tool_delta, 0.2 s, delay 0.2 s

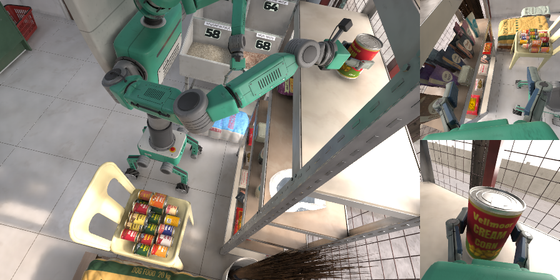R 499 396 586, 97 11 21, 22 -1 -98, 73. L 223 826 879, 8 62 -78, -99 0 -10, 116. Base. Camera 1844, 8 84 54, 100 -9 0

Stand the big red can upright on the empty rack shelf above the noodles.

R487500502500500500491 L500501500 B500500500
